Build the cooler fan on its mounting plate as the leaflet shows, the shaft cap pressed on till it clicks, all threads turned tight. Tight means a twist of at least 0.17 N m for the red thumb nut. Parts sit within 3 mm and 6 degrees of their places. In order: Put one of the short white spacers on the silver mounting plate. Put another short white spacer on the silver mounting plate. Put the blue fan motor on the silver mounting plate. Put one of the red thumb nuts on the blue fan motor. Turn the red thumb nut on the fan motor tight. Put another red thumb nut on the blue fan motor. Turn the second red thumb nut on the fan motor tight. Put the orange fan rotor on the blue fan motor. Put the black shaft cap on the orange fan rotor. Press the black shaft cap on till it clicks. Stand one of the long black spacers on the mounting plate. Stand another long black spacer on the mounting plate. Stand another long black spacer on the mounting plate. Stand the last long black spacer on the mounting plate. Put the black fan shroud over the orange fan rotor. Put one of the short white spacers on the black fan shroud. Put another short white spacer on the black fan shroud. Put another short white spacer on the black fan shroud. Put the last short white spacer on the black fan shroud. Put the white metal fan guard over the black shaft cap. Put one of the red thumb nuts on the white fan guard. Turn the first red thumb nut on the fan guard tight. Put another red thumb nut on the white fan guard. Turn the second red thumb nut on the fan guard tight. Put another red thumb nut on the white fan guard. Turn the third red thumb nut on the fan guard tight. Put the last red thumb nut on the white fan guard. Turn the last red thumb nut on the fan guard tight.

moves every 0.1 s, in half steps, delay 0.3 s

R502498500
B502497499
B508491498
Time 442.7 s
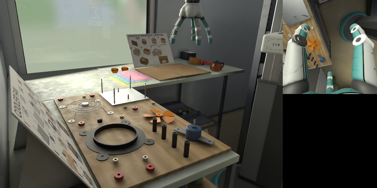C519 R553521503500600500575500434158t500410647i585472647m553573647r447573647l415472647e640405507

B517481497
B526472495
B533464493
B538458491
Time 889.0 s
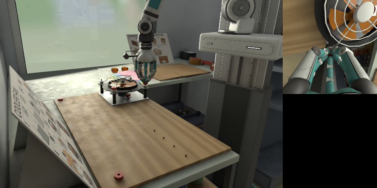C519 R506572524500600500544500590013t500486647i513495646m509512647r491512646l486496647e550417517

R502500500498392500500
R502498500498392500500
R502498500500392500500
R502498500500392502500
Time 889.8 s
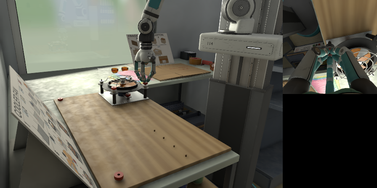C519 R506572524500600500414500552013t500486647i513495646m509512647r491512646l486496646e550417517

R502498500500392500500
R502500500500394500500
R502500500500394500500
R502500500500392500500
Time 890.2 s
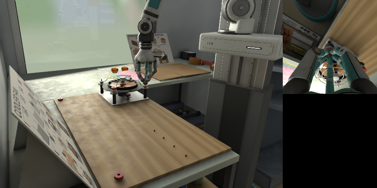C519 R506572524500600500406500466013t500486647i513495646m509512647r491512646l486496646e550417517

R502498500500392500500
R502498500500392500500
R500498500500392500500
R500498500500392500500
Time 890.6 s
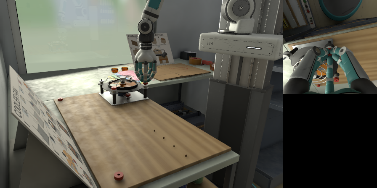C519 R506572524500600500449500414013t500486647i513495646m509512647r491512646l486496646e550417517

R502500500500392500500
R502500500500394500500
R502498500500394500500
R502498500498392500500
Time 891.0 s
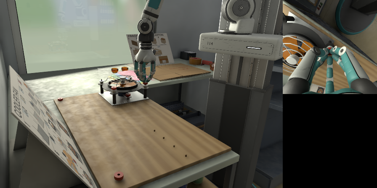C519 R506572524500600500536500407013t500486647i513495646m509512647r491512646l486496646e550417517

R502502500498404500500
R502510500500446502500
R502516500500496502500
R502512498500550500500
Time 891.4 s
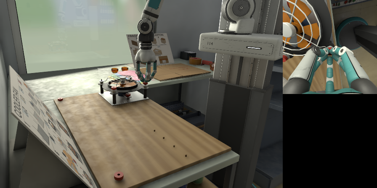C519 R506572524501600500590499457013t500486647i513495646m509512647r491512646l486496646e550418517

R502510498500590500500
R503510496500606500500i502500502
R503510496498610500500
R502510498498610500500i503501503
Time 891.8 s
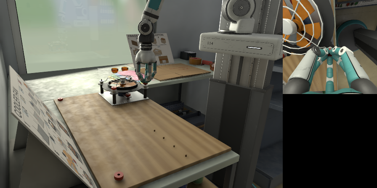C519 R506573524500600500582500442013t500486647i512495645m508512647r491512646l486496646e549418518

R500510498498610500500
R500510498500610500500i504501503
R500510498500610500500i505501503
R501510496500610500500i506501504
